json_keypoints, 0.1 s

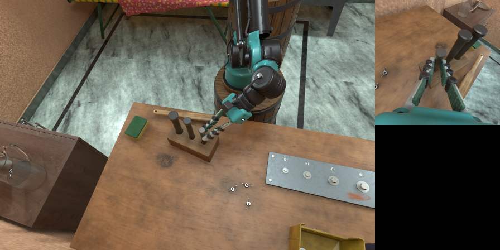R 667 -103 132, 46 -64 -61, -81 -59 0, 16. Camera 966 17 803, -41 -25 -88, -26 95 -15
{"arm": {"points": [611.5, -26.3, 205.7, 681.6, -92.5, 132.2, 652.7, -113.5, 132.2]}}

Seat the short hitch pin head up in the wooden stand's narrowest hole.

{"arm": {"points": [611.2, -26.1, 189.0, 674.8, -96.8, 115.2, 658.6, -108.6, 115.2]}}
